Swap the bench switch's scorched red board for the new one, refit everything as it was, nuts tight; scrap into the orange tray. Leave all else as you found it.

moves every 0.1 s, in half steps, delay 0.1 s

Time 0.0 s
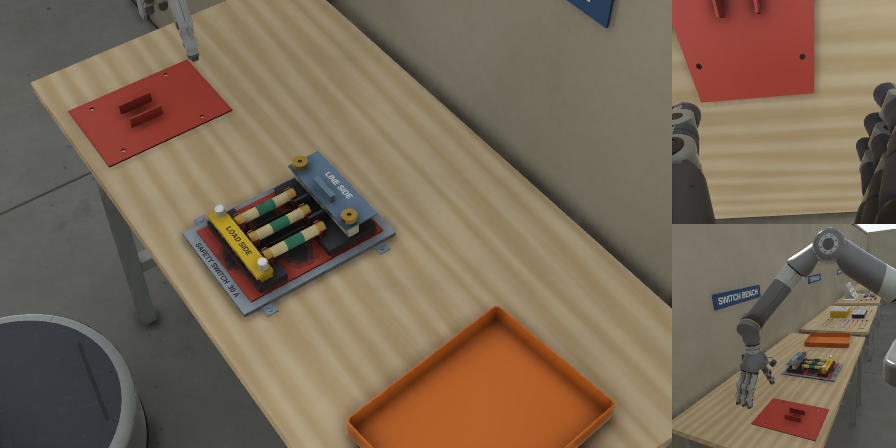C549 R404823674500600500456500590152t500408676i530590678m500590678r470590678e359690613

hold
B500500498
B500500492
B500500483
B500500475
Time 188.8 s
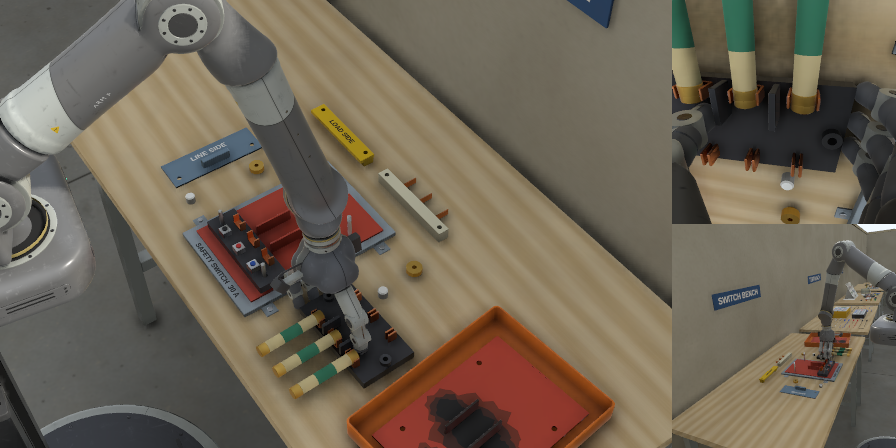C549 R485850508507599489444513582121t500426676i530569678m500570677r470570678e443690513

Rt500520503i500489502m500488502r500489502
Rt500540501i500481502m500480502r500480502
Rt500546499i500477501m500477501r500477501
Rt500548497i500473500m500473500r500473500
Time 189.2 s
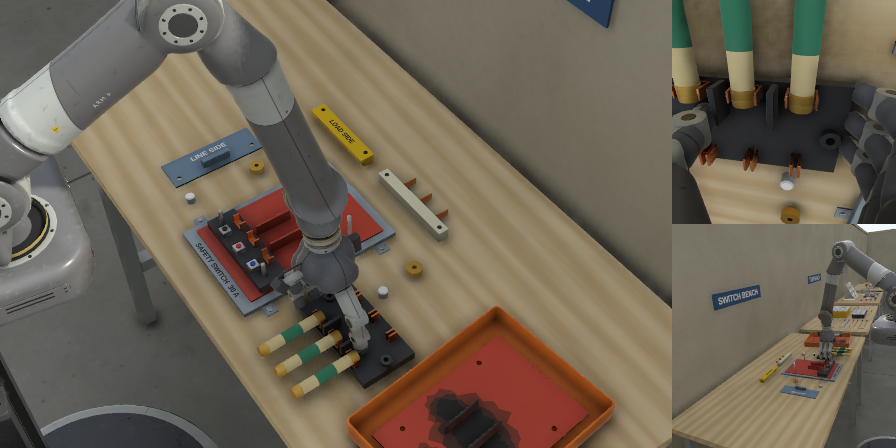C549 R485850508507599489444513582119t500427677i530568678m500569678r470569678e443690512

R498500499
R498490499
R497474501
R498448512
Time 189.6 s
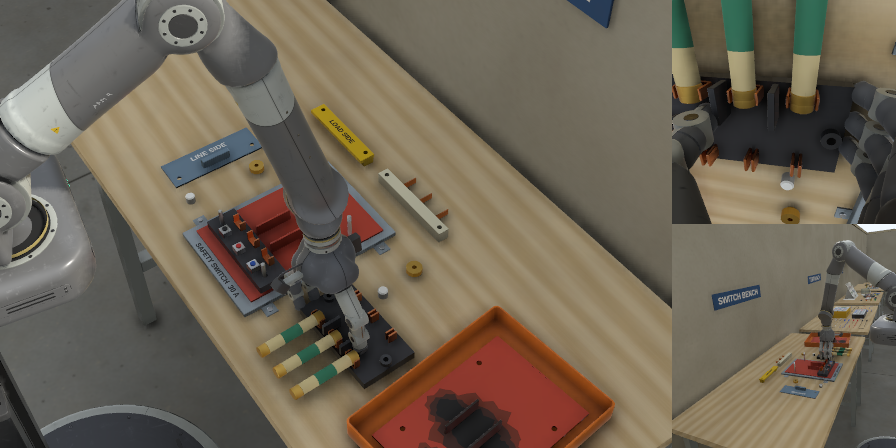C549 R485848508507599490444512582118t500428677i530568678m500569678r470570678e442688511

R495426526
R491420552
R484430577
R483448594
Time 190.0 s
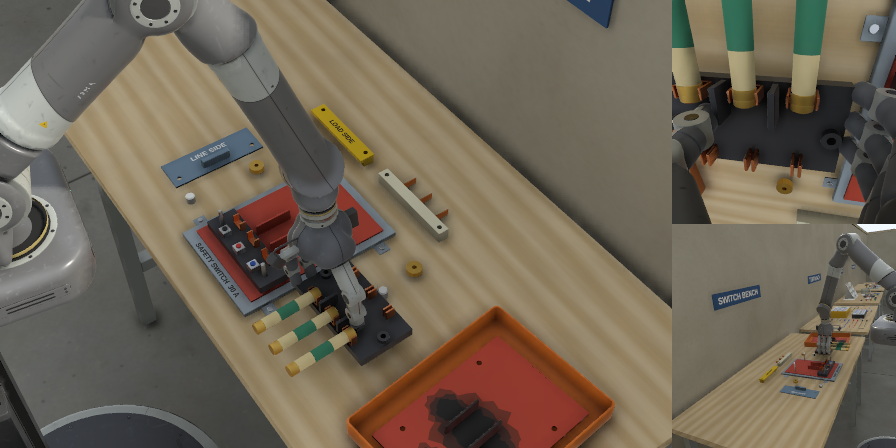C549 R483833519507599490444512582118t500428677i530568678m500569678r470570678e432678514

R481460599e461486559
R481464599498502499500
R479464599
R479464599
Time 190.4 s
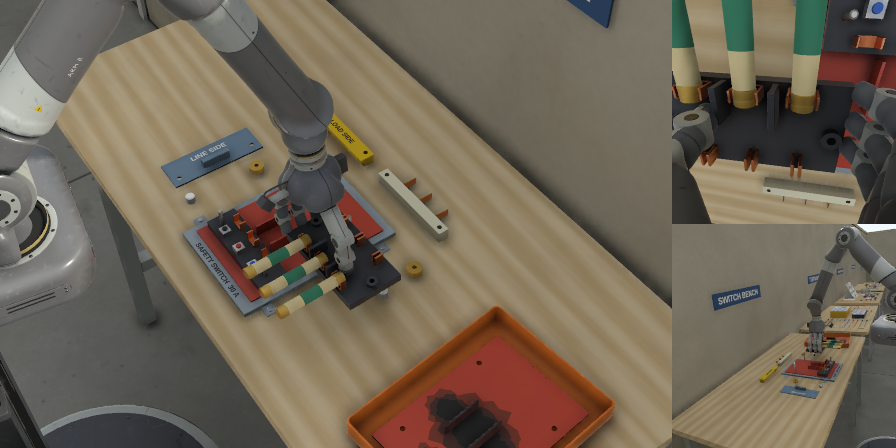C549 R479827538507599490445512583118t500428677i530568678m500569678r470570678e424675525

R481464599
R481464599
R480466597
R482478589498502499500
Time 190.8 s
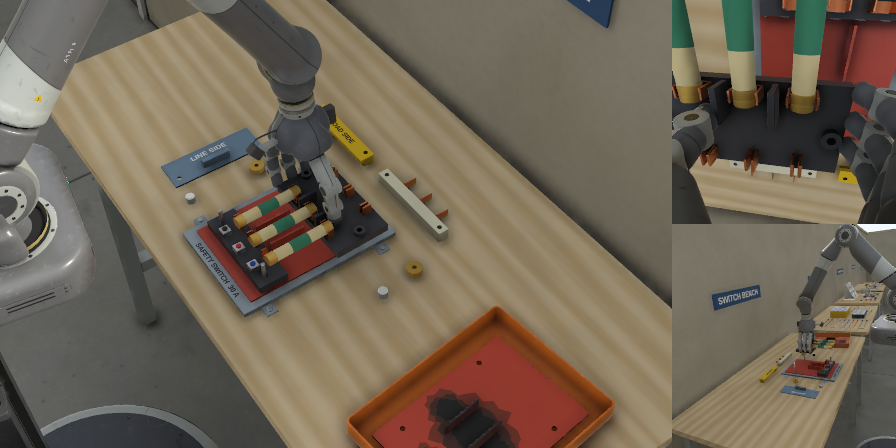C549 R475820560507599490445513583118t500428677i530568678m500569678r470570678e418674533

R484496579
R489524557
R493544533
R496542511
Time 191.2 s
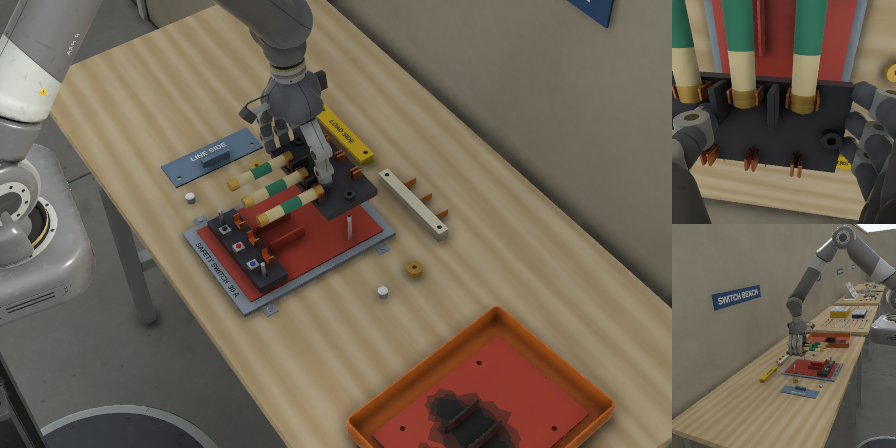C549 R471824576507599489446513583118t500428677i530569678m500569678r470570678e419680541

R499528502
R499510497
hold
hold
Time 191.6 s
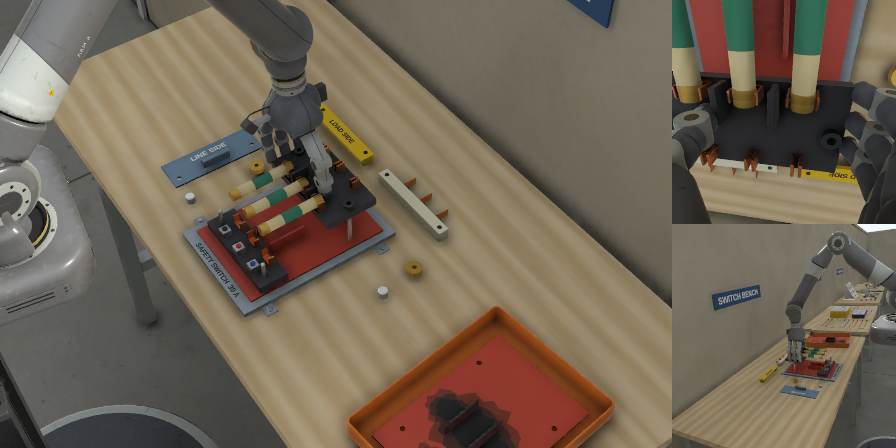C549 R471829576507599490446513583118t500428677i530569678m500569678r470570678e420682543

hold
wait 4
R498496499496500501500
R499498497
R500502500496500501500
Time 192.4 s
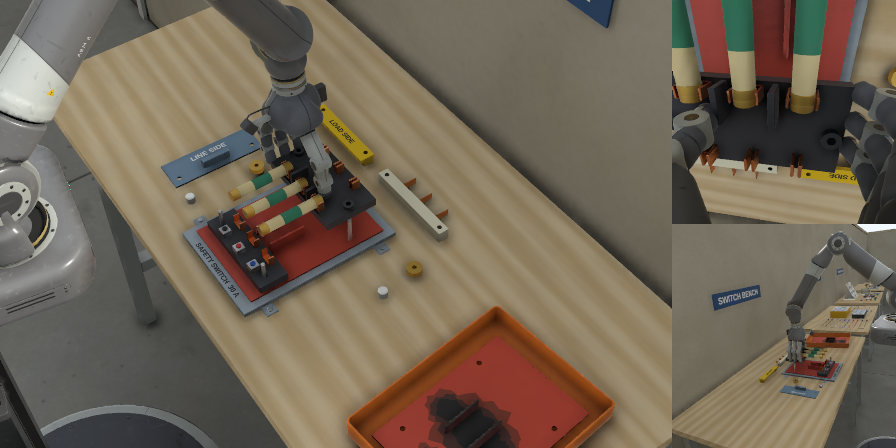C549 R471829576507599489446513583118t500428677i530569678m500569678r470570678e420683543

R500504500
R500504500
R500504500
R500506500
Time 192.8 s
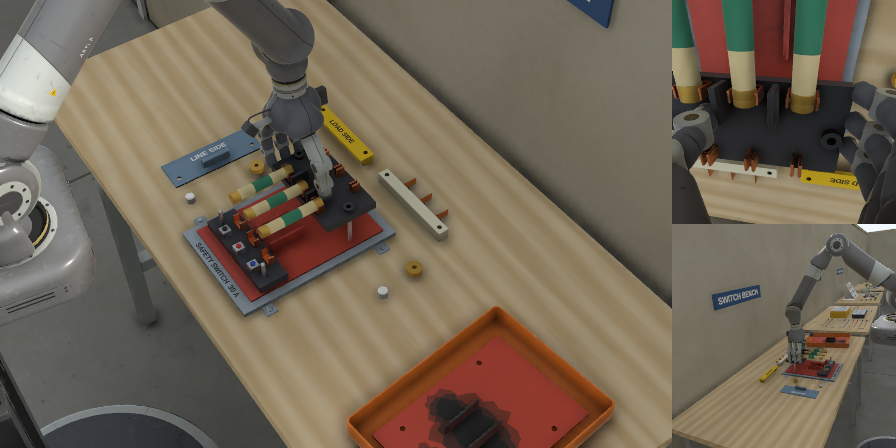C549 R471831576507599488446514583118t500428677i530569678m500569678r470570678e421684544

R500506500
R498504499
R498504499
R498504499
